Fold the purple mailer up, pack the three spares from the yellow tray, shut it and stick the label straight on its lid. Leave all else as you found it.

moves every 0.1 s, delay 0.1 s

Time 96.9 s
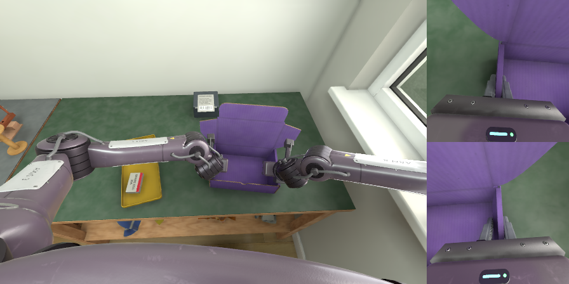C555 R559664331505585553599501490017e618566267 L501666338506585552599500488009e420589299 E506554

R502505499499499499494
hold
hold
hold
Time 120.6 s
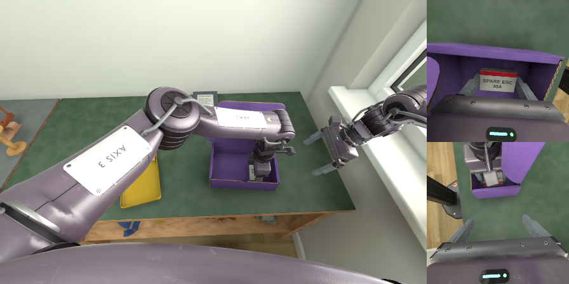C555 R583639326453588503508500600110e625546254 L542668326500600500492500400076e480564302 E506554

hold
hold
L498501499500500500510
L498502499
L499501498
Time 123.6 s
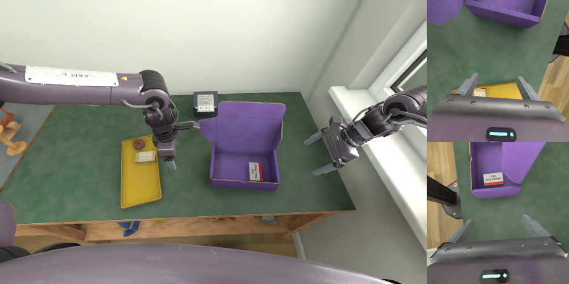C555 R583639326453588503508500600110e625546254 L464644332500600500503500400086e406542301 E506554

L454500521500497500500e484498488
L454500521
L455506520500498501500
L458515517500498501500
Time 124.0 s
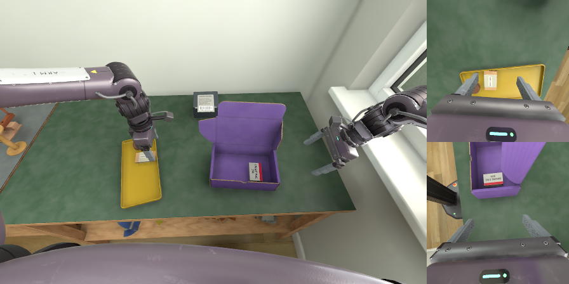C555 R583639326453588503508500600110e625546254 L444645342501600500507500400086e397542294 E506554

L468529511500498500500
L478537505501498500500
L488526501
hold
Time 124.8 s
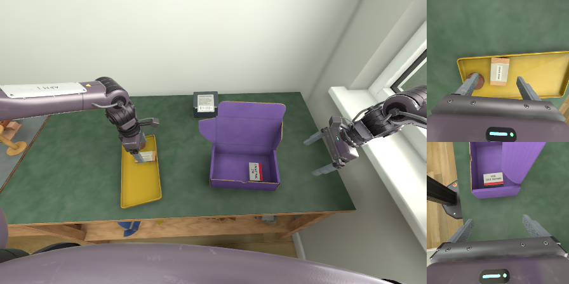C555 R583639326453588503508500600110e625546254 L431658346500600500510500401086e395549293 E506554

L500500499
hold
L501500499
hold
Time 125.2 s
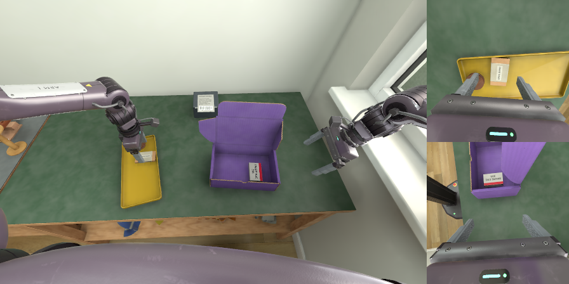C555 R583639326453588503508500600110e625546253 L431658346500600500510500401086e395549293 E506554

L501500499
hold
hold
hold
L499504498500500500475
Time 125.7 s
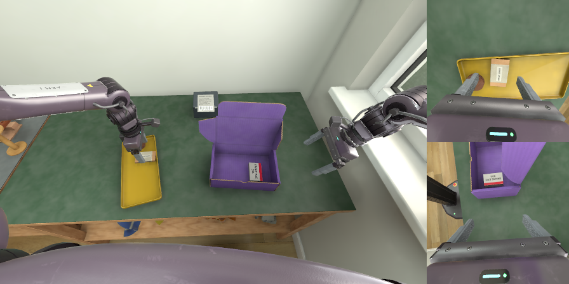C555 R583639326453588503508500600110e625546254 L431659346500600500510500401086e395549294 E506554

L499509497
L499511497
L499511497
L499514497
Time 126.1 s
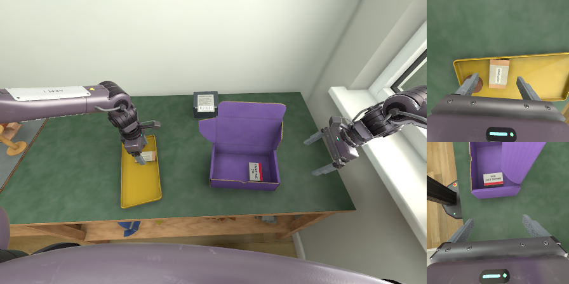C555 R583639326453588503508500600110e625546254 L431662346500600500510500401083e396551294 E506554

L499516498
L499511499
L500505499
hold
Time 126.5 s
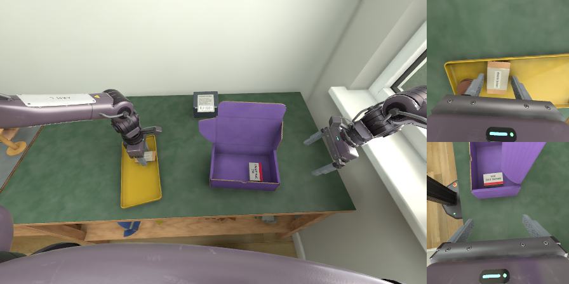C555 R583639326453588503508500600110e625546253 L431668345500600500510500401061e397554295 E506554

hold
L500499499
hold
L500499499500500500468
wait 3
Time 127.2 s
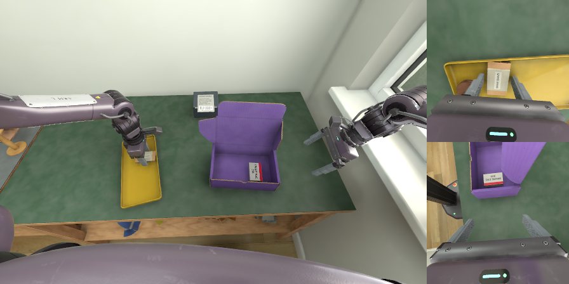C555 R583639326453588503508500600110e625546254 L431668345500600500510500401061e397554295 E506554

hold
hold
L499500499500500500497
hold
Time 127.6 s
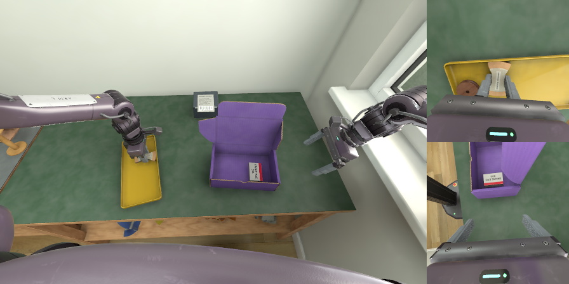C555 R583639326453588503508500600110e625546254 L431668345500600500510500401030e397554295 E506554

L500499499
L500495499
L500489499501499500500
L502474499501497500500
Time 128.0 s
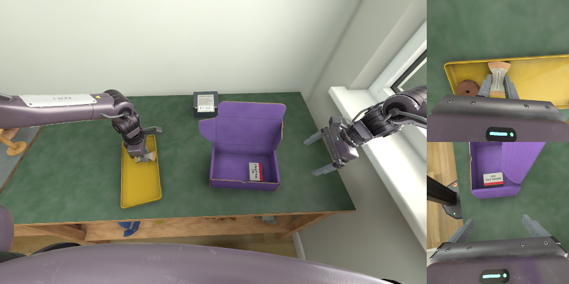C555 R583639326453588503508500600110e625546253 L431668345500600500510500401027e397554295 E506554

L506460498500494500503
L510457497500489500500
L515461495499484500500
L524471491499482500500
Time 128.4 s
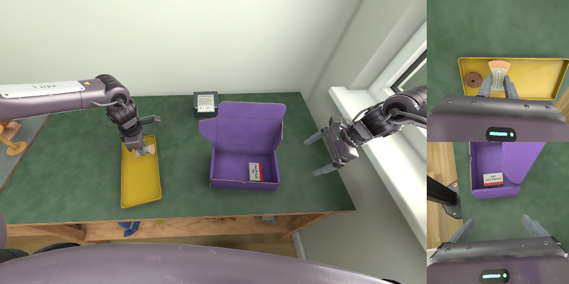C555 R584639326453588503508500600110e626546254 L434653345500600501520501402027e394548292 E506554

L532481486500482500503
L536490483500483500500
L537496482500482500497
L537500481500482500500
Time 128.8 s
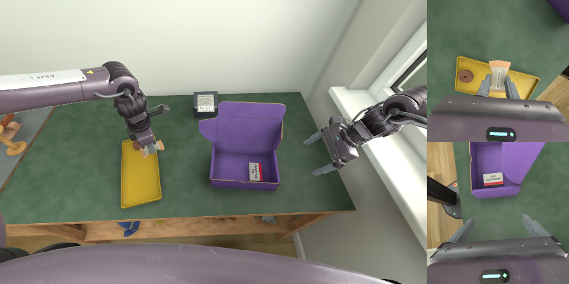C555 R583639326453588503508500600110e625546254 L447644340500600501546501411030e395547294 E506554

L537501481500482500500e519503515
L538501483500482499500e523501516
L539501485500482499500e524504516
L540499487499482500500
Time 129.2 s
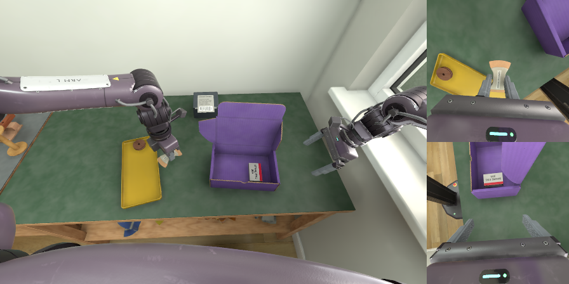C555 R583639326453588503508500600110e625546254 L464645332500600501568501427027e403548299 E506554

L541498490500482500503e533501518
Re499501503 L540498493500482499500e535495516
L540498496500482499500e535498514
L540497497500482500500e540496513
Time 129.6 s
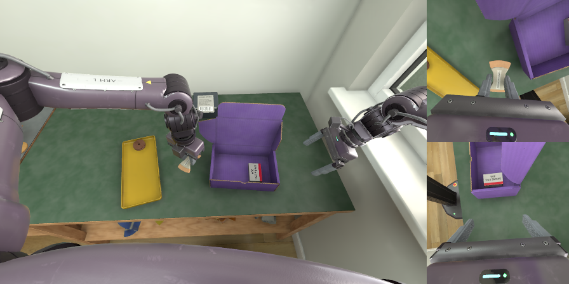C555 R583639326453588503508500600110e625546254 L482644327500600500586500448027e416548306 E506554

L541496498500483500503e541496511
L541498498500483499500e540501508
L540502497500483499497
L538510498501488500500
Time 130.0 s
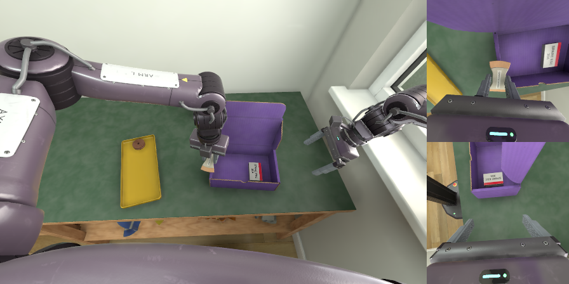C555 R583638326453588503508501600110e625546253 L500643326500600500596500473030e433546311 E506554

L534518497500494500500
L520514498
hold
L498499499501500499500
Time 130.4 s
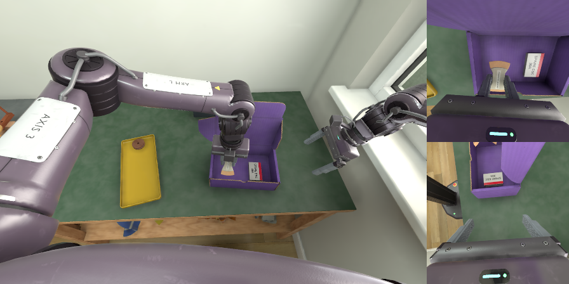C555 R583638326453588503508500600110e625546253 L514648325499600499599501485027e447552312 E506554

hold
hold
hold
hold
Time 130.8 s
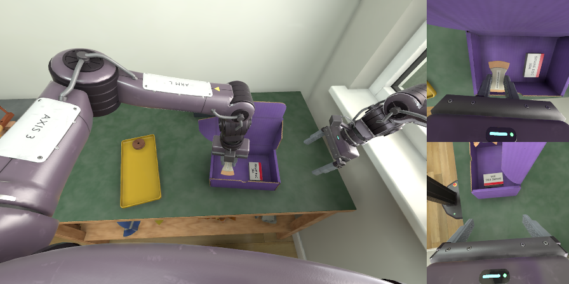C555 R583638326453588503508500600110e625546253 L514648326500600500599500485027e447552312 E506554

hold
hold
hold
hold
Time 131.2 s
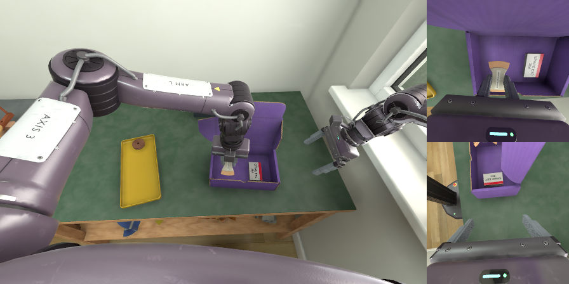C555 R583638326453588503508500600110e625546253 L514648326500600500599500485027e447552312 E506554

L498499499
hold
L498499500
hold
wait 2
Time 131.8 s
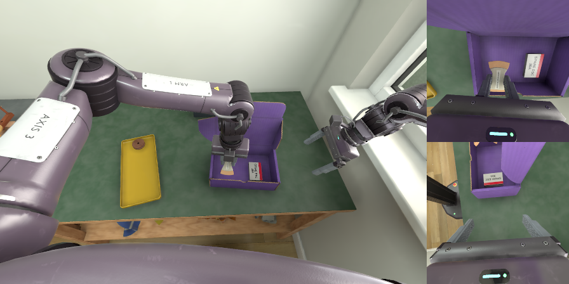C555 R583638326453588503508500600110e625546253 L514648326500600500599500485027e446552312 E506554

L498516498
L498533498e508518499
L498540498e510521498
L499536499e509524497
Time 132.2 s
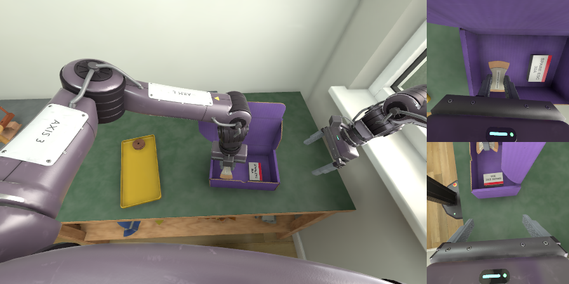C555 R583639326453588503508500600110e625546253 L514658326500600500599500485027e448557312 E506554

L499525499e505522497
L499512499e502514498
Le502507499
L499500499
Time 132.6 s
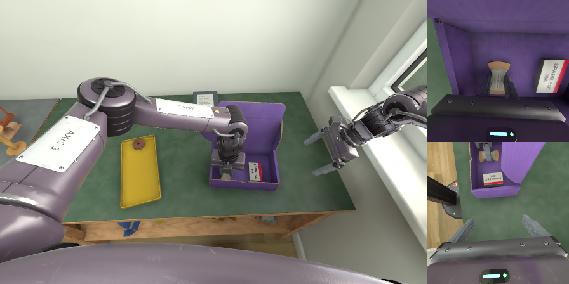C555 R583639326453588503508500600110e625546253 L514668326500600500599500485027e449564311 E506554

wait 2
L499499499
hold
L499500499500500500529
L499501499
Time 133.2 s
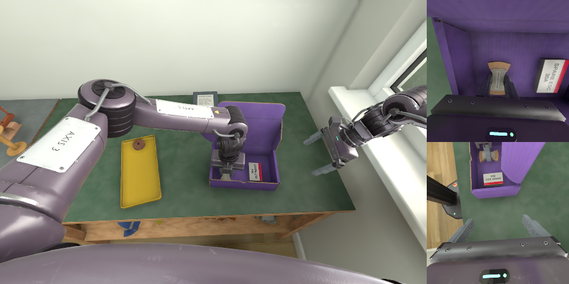C555 R583639326453588503508500600110e625546254 L514668326500600500599500485027e449565311 E506554

L499501499
hold
hold
hold
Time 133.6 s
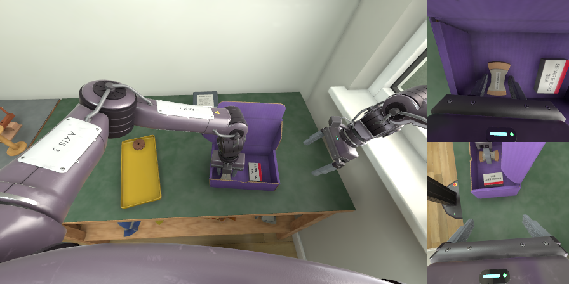C555 R583639326453588503508500600110e625546254 L514669326500600500599500485054e449566310 E506554

hold
hold
L499487499
L499466499
L497450499
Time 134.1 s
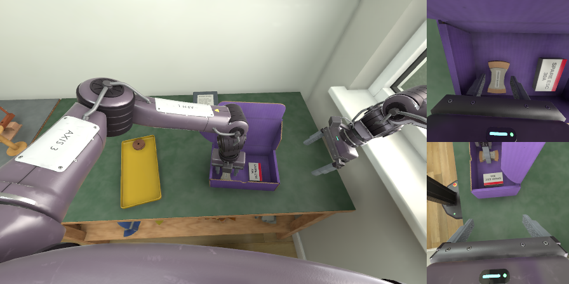C555 R583639326453588503508500600110e625546253 L514665326500600500599500485056e449565311 E506554

L494447499e490469503
L489457499500504500500e490465502
L480473499500511500500e485473499
L474487500499515500500e480483498
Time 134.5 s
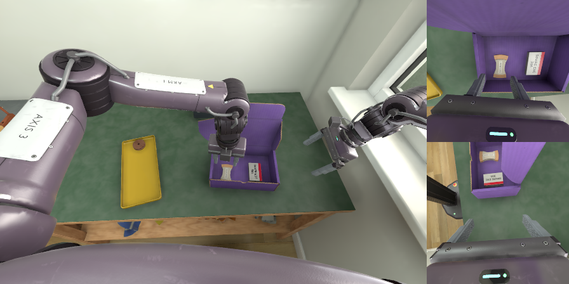C555 R583639326453588503508500600110e625546254 L510645326500600501598500480056e443552312 E506554

L471496500499517500500e479492498
Re499497504 L472499501500518500500
L472502500500519500500
L471502499500519501500e479493495
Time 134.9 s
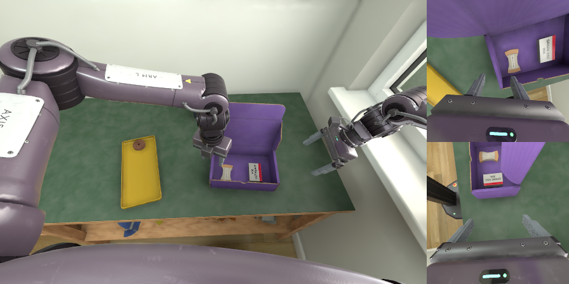C555 R583639326453588503508501600110e625546254 L499643326500600500589500455056e433546311 E506554

L472500500500518500500
L472501500500518500500
L471501500500518500500
L472501500500518500500
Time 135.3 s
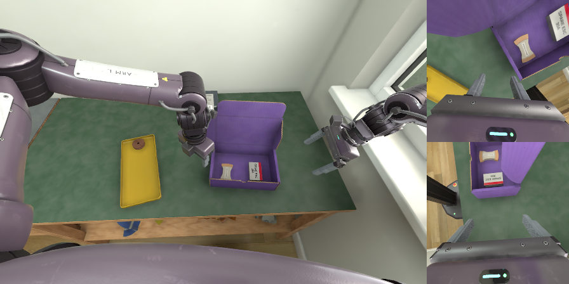C555 R583638326453588503508500600110e625546253 L486643327500600500573500432056e423543308 E506554

L472501501500518500500
L472501502500518500500
L472501503500519500500
L473500506500519500500
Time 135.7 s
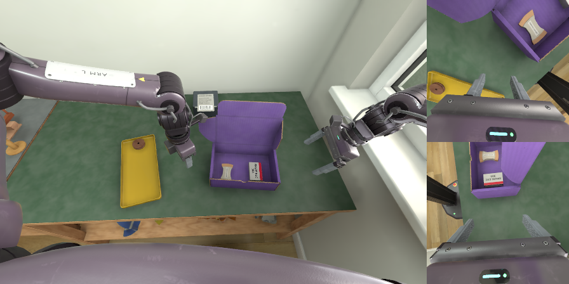C555 R583638326453588503508500600110e625546253 L474643328500600500551500414056e413541305 E506554

L473500509500518500500
L475500511500518500500
L476500513500518500500
L477499515501518500500
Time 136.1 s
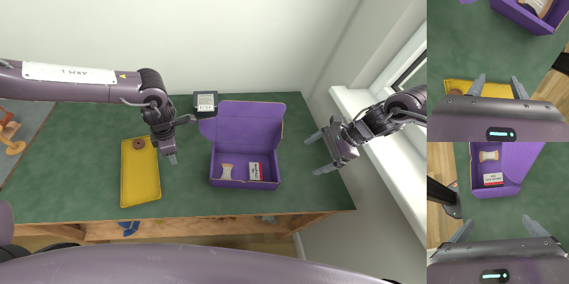C555 R583638326453588503508500600110e625546253 L463644333500600499525499403056e406540301 E506554

L477499515501519500500
L476500514500519501500
L476500515500518501500
L477499515500518500500
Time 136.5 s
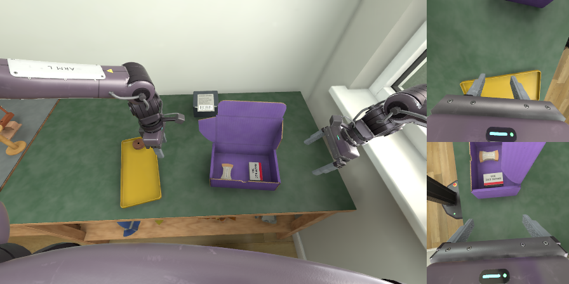C555 R583638326453588503508500600110e626546253 L453644340500600500496500400056e403538298 E506554

L477499515501518500500e495505498
L477499514501519500500e494508498
L477500514500519500500
L477500514500518500500
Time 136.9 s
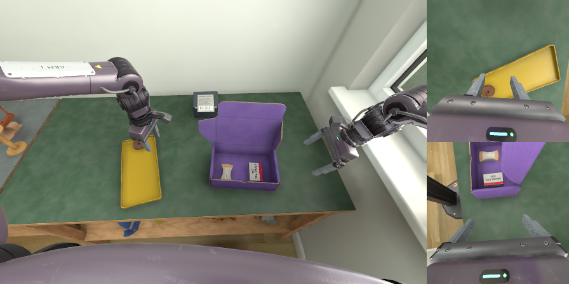C555 R583639326453588503508500600110e625546253 L443644347500600500468500405056e400540297 E506554

L477499515500518500500e499505500
L477499515500519500500e500507501
L477500514500519500500e501508502
L477503513501518500500e502509503
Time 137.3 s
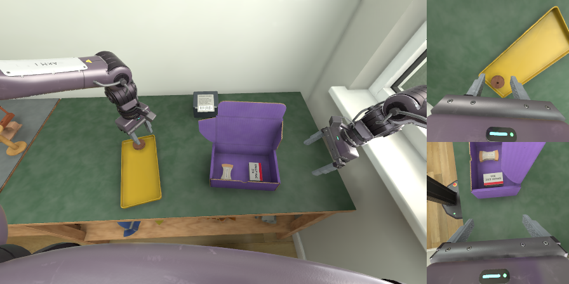C555 R583639326453588503508500600110e625546253 L433644354500600500443500418056e399542296 E506554

L478508512501518500500e504507504
L481513510500519500500e506512506
L485518506500519500500e506514506
L487522503501518500500e506512505
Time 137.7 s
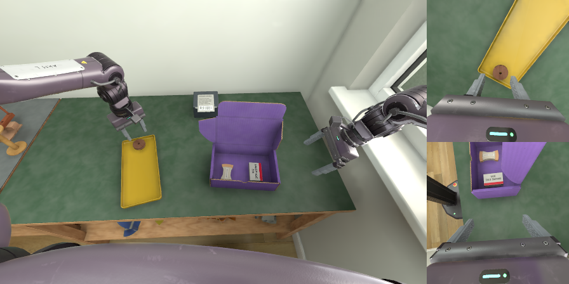C555 R583639326453588503508500600110e626546253 L425649360500600499422500437056e400546297 E506554

L489524501501518501500e505516505
L493518500501514501500e504515504
L497508499500507500500
hold
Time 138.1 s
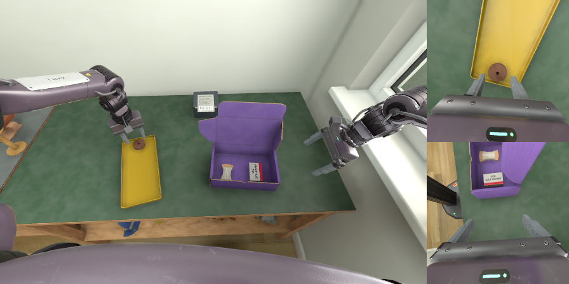C555 R584639325454589503508500600110e626546253 L421658360500600500410500457056e401551298 E506554

hold
L500499499
L500502499500499500511
L500507499
L500510499501500500500
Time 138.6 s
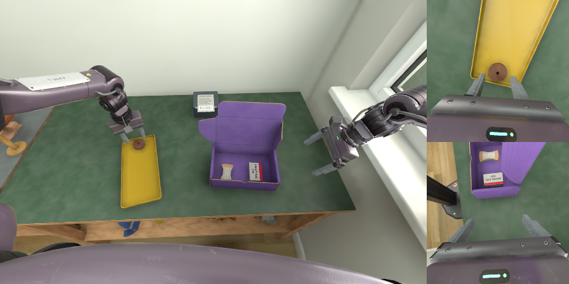C555 R583639326453588503508500600110e626546253 L421658361500600500410500457056e401552298 E506554

L500510498
L500512498
L500515499
L500514499
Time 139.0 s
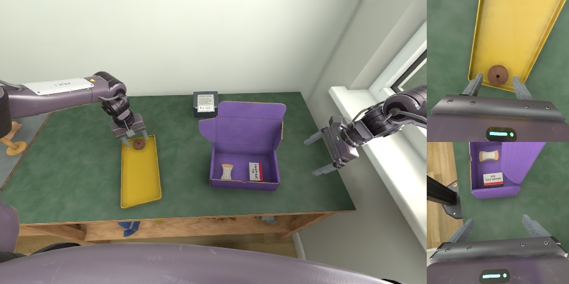C555 R583639326453588503508500600110e626546253 L421664361500600500410500457067e402555299 E506554

L500508499
L500503499
hold
hold
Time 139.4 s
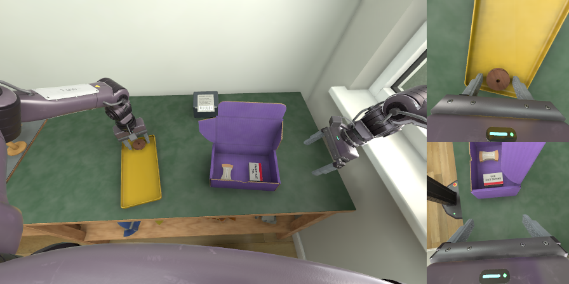C555 R583639325453588503508500600110e626546253 L421668361500600500410500457067e403557299 E506554

hold
hold
L500499498
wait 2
L500499499
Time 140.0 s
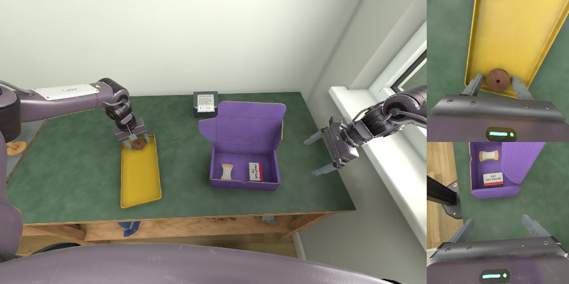C555 R583639326453588503508500600110e626546253 L421668361500600500410500457067e403557299 E506554

hold
hold
L500499499500500500478
hold
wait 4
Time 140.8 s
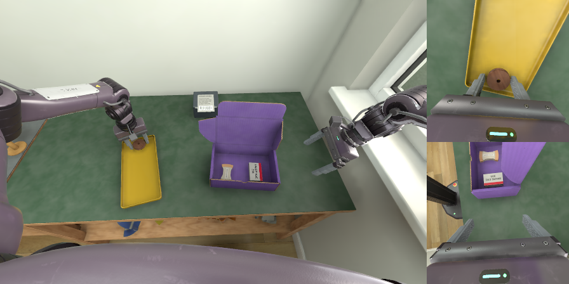C555 R583639326453588503508500600110e626546253 L421668361500600500410500457051e404557300 E506554

L500500498500500500491
hold
L500498498
L499494499
L501481499500499500500
L505463498500497500500
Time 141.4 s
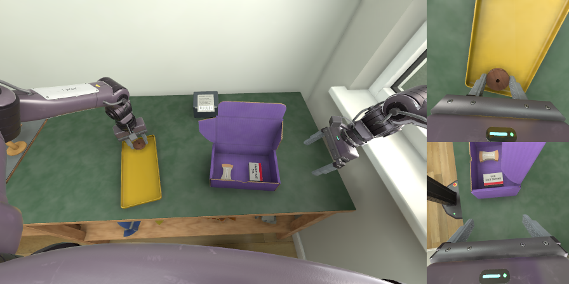C555 R583639326453588503508500600110e626546253 L421667361500600500410500457050e403557299 E506554

L510453495500494500500
L516454491500490500500
L526464486500488500500
L535478479499487500500
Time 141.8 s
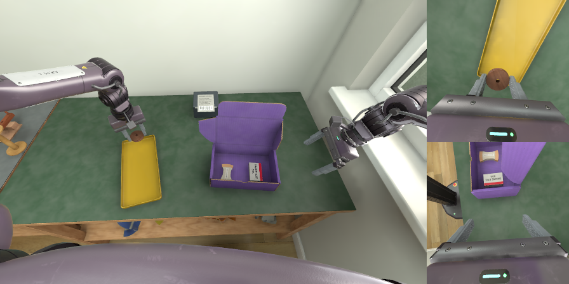C555 R583639325453588503508500600110e626546253 L426649359500600501414500449050e398548296 E506554

L540490473499487500500e503495502
L542498471500487499500
L542500470500487499500
L541501470499487500500
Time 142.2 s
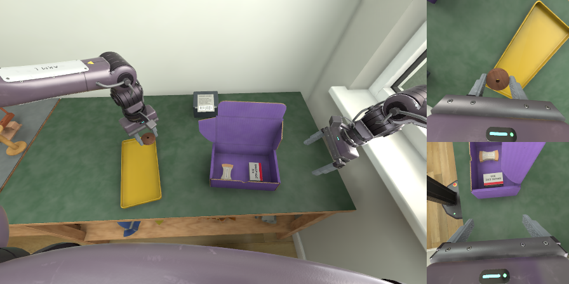C555 R583639326453588503508501600110e625546253 L442643348500600501426500433050e398546295 E506554

L541501470499487500500
L542501471500487499500
L542501473500487500500
L545500477500487500500e526504517
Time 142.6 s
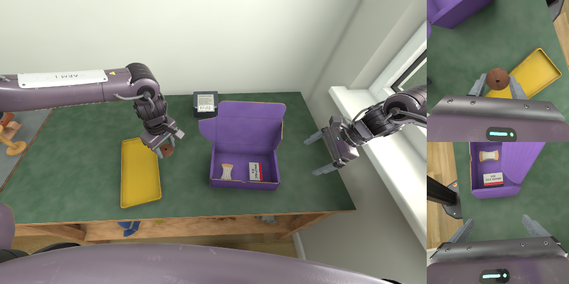C555 R583639326453588503508500600110e625546253 L461644335500600500441500419050e402548299 E506554

L547499483500488499500e536496519
L549498488500487499500e540491519
L549498492500487500500e547489518
L549498495500487500500e549495515
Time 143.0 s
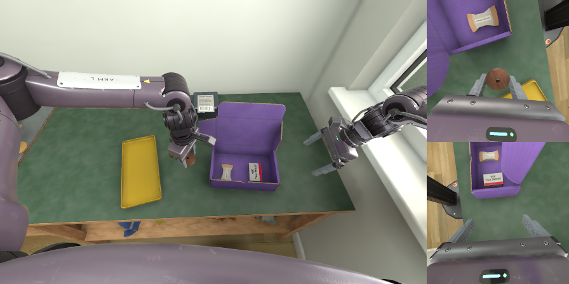C555 R583639326453588503508500600110e625546254 L482644328500600500458500409050e416548306 E506554

L550496497500487499500e546499511
L549498495500487499500e549496507
L548498496500487500500e551497504
L549498496500488500500
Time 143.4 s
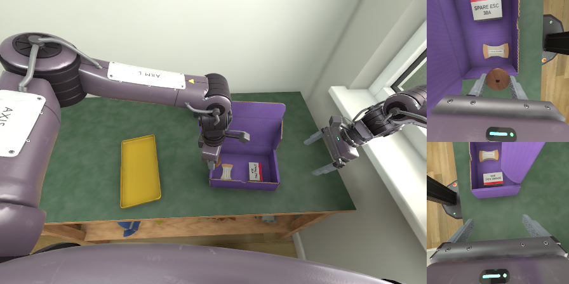C555 R583638326453588503508500600110e625546253 L504642325500600500477500403050e437544311 E506554

L546505496501490499500
L541516497501494499500
L529518497500497500500
L512509498
